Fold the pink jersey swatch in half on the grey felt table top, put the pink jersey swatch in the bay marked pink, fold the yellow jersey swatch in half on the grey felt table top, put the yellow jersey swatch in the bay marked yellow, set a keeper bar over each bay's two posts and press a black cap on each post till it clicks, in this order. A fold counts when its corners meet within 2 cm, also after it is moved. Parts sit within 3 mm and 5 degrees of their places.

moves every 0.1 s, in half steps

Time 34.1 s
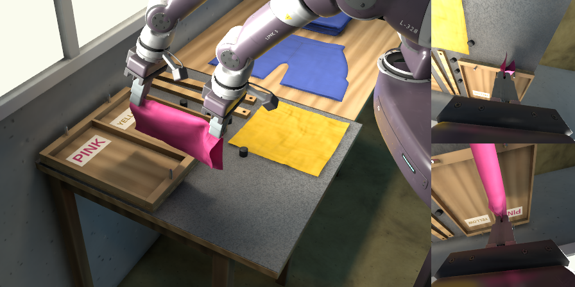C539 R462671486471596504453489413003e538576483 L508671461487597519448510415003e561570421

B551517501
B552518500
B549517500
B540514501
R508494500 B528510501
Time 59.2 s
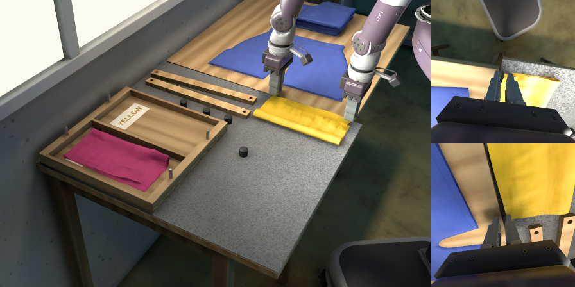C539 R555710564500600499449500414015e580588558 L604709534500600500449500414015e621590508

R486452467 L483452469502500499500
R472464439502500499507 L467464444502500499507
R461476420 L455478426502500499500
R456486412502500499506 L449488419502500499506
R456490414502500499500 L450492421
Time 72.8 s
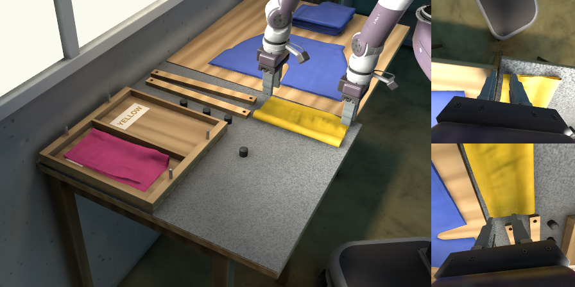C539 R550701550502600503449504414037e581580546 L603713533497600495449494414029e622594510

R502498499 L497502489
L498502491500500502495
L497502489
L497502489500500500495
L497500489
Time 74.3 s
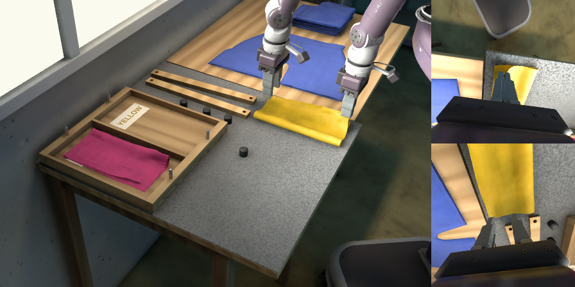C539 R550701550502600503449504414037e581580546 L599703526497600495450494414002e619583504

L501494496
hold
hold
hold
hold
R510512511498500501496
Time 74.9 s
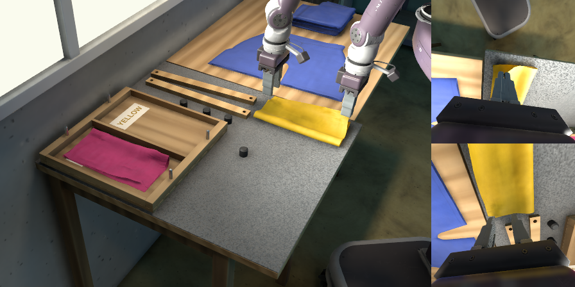C539 R550701550502600503449504414037e581580546 L599702525497600495450494414002e619582503

R519526523495500505491
R525538531492500506500
R526540534492500506500
R522534528493500504500
R514528518495500505500
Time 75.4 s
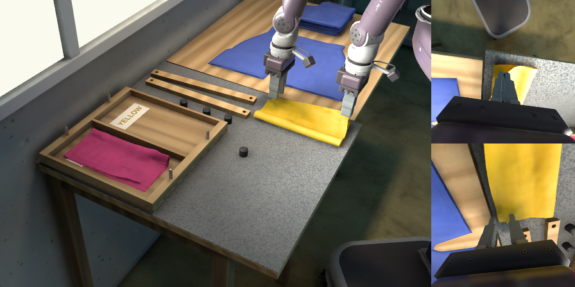C539 R555710557498600496449496414028e581586555 L599702525497600495450494414002e619582503

R509522506
R504518501500500502497
R502512499
hold
hold
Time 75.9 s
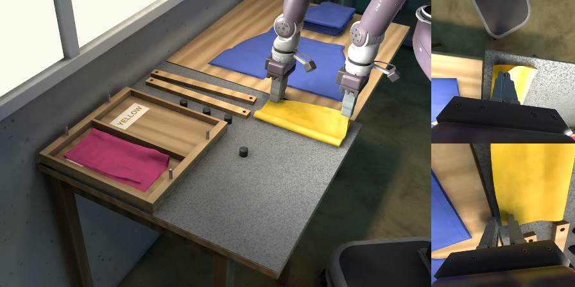C539 R556714558496600495449494414025e581590557 L599702525497600495450494414002e619582503

hold
hold
R499500496500500500494
R498500493500500500488
R498500493
R498502493502500500496
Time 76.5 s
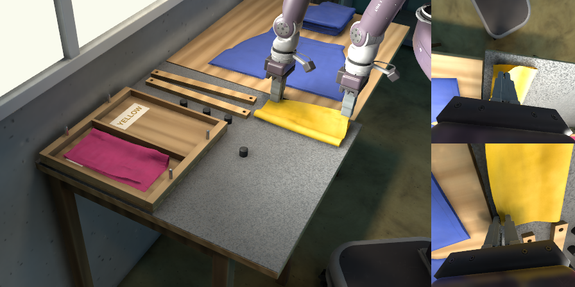C539 R556714558497600495449494414007e581590557 L599702525497600495450494414002e619582503

R496502491
R496502491500500500495
R496500491
R498500491
hold
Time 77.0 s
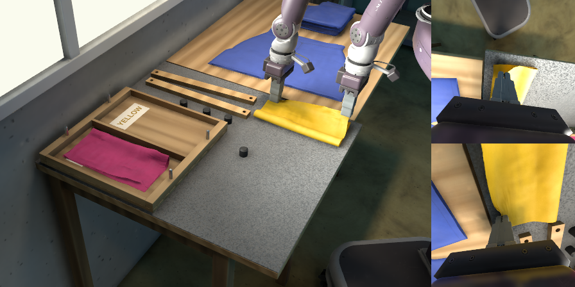C539 R555714556497600495449494414002e580590555 L599702525497600495450494414002e619582503

R500496494
R500482494
R496468493
R491456485
R489456479
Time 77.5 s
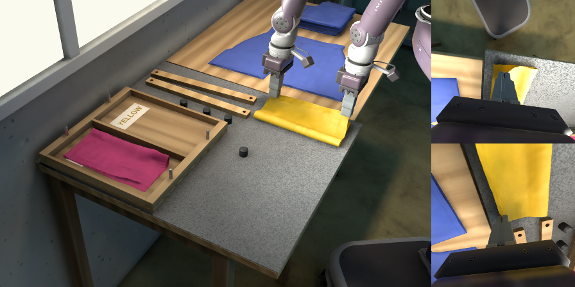C539 R553707554496600495449494414002e581585554 L599702525497600495450494414002e619582503

R488462481
R491472485
R496484493
R499494496
hold
hold
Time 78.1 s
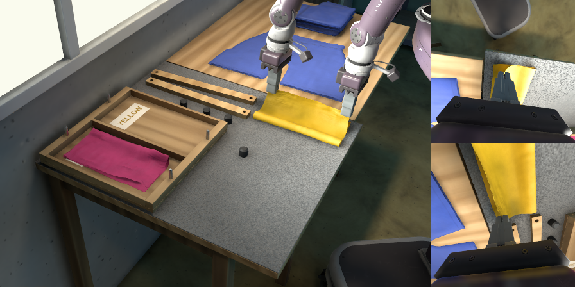C539 R551703551497600495449494414002e582581551 L599702525497600495450494414002e619582503

R488482481502500499500 L493484480502500499500
R475466463505500497500 L483468463505500497500
R465454450507500498500 L474456448505500497500
R465456450507500498500 L475456446505502497500
R482480475505500497500 L490480475505502497500
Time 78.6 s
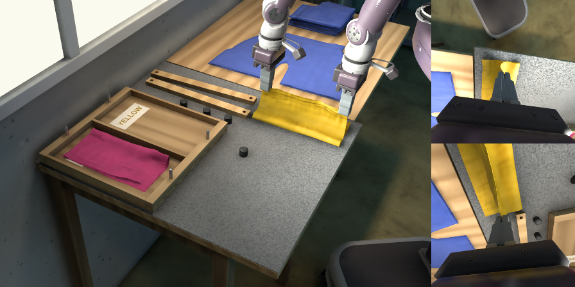C539 R545695542499600499449499414002e581577543 L594694516499600499449498414002e615574495

R502510507 L509510506
R517536531 L521536530
R525550541 L525550537
R525556537 L523556533
R521554530 L518554525
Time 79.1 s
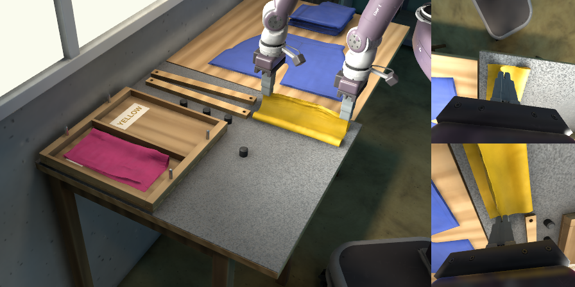C539 R548704549500600499449499414002e579584547 L598703522500600499449499414002e616582501

R519546523 L514548518
R514534518 L511538513
R508518510 L508520508
R505506503500500500513 L505506503502500500513
hold
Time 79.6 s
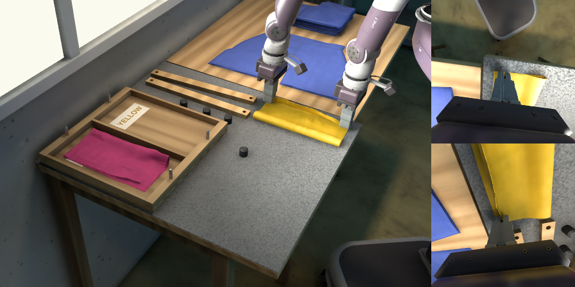C539 R550712553500600500449500414016e578590551 L600712526500600500449499414015e617590504

hold
R500496498
R502498500 L502498500
R508500510 L508500510
R514502518 L514502518
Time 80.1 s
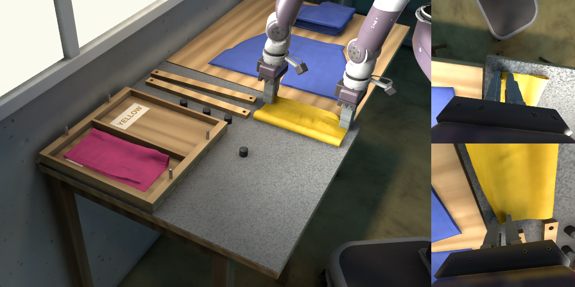C539 R551713555500600500449500414015e578590551 L600712527500600500449500414015e617590505

R514490518 L514492518
R510476511502500500503 L510476511500500500503
R500458494 L500458494
R487448470502500499508 L486450474502500499508
R471460443 L468462448
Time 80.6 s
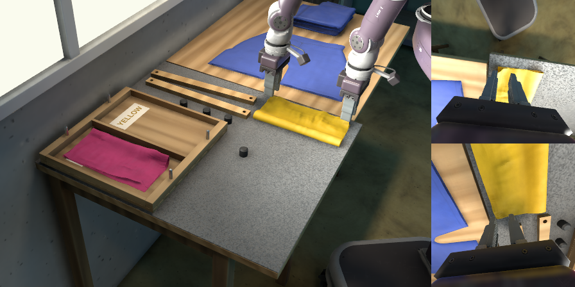C539 R550704553500600501449501414026e580584551 L600704526500600501449501414026e618584503

R460478422502500499507 L454480430502500499507
R457490417503500497500 L451490426503500497500
R462490422503500497503 L456492431502500499503
R472492439 L468492446
R482494458 L480494464500500500500
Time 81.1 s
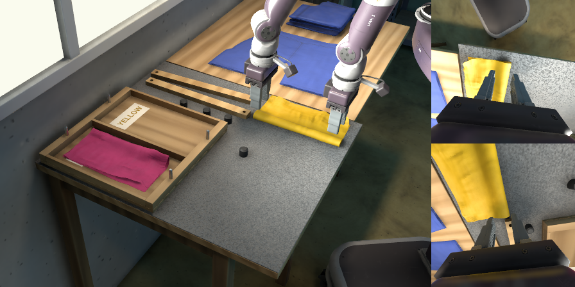C539 R541702534502600504449504414036e578585537 L588701509502600504449504414036e609579491

R493496480 L490498481
R498498493
R502498500500500500500
R502498500
L502498499
hold
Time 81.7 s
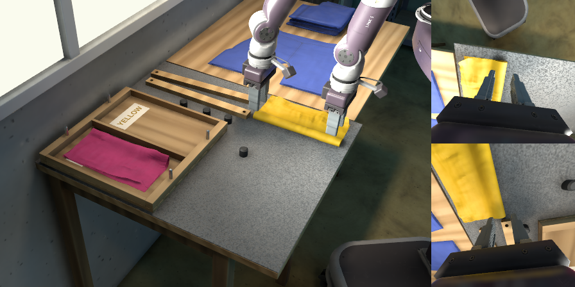C539 R540702533502600503449504414036e577586535 L588701508502600503449504414036e608579490

hold
R517504521500500502490 L515504522500498500490
R532510545500500502474 L529510549498498501474
R547516568497500503500 L543516573
R552520579495500503491 L549520583498500501491
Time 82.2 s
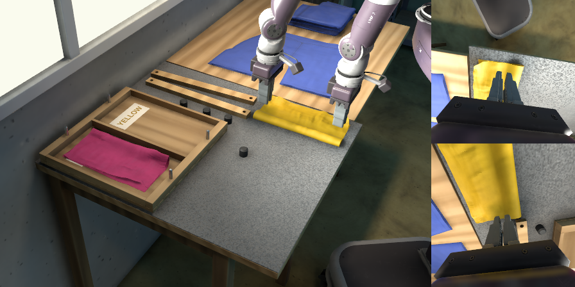C539 R547705544500600501449502414000e578585541 L594704519501600501449502414000e612582497

R547520574 L547520576498500501500
R537520557 L537520559
R526526536500500500500 L528524536
R513530522 L520530518502500500500
R507526514 L516528508
